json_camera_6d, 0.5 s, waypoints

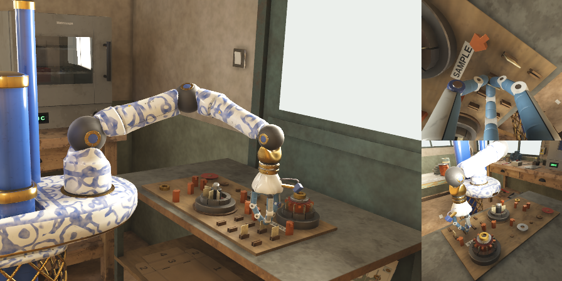R 161 236 1383, -4 97 23, -79 11 -61, 3, tips 0 -16 147, 6 1 145, -6 1 145. Base. Camera 583, 5 -97 -23
{"arm": {"position": [0.161, 0.236, 1.383], "rotation": [0.613, 0.206, -0.763, -0.789, 0.106, -0.605], "gripper": 0.003, "thumb": [0.000, -0.016, 0.147], "index": [0.006, 0.001, 0.145], "middle": [-0.006, 0.001, 0.145]}, "base": [0.000, 0.000, 0.000]}

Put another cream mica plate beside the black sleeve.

{"arm": {"position": [0.153, 0.197, 1.391], "rotation": [0.627, 0.206, -0.751, -0.778, 0.102, -0.621], "gripper": 0.011, "thumb": [0.000, -0.015, 0.147], "index": [-0.012, -0.001, 0.134], "middle": [0.013, -0.001, 0.134]}, "base": [0.000, 0.000, 0.000]}
